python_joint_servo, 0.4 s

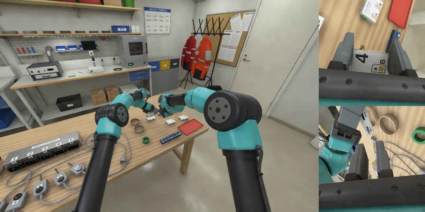R joints -27 48 81 12 19 59, 741 105 225, 44 57 -69, -55 -44 -71, 16. L joints 0 60 48 30 58 136, 852 168 152, 28 -69 -66, -55 -68 48, 55. Camera 58 13 722, 83 12 -54, 14 -99 0
right.servo_j([-0.468, 0.844, 1.414, 0.204, 0.329, 1.036])
right.gripper.move(0.016)
left.servo_j([-0.001, 1.041, 0.836, 0.523, 1.014, 2.368])
left.gripper.move(0.055)

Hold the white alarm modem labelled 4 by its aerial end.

right.servo_j([-0.513, 0.969, 1.243, 0.105, 0.316, 0.964])
right.gripper.move(0.012)
left.servo_j([0.037, 1.075, 0.653, 0.517, 1.126, 2.667])
left.gripper.move(0.041)
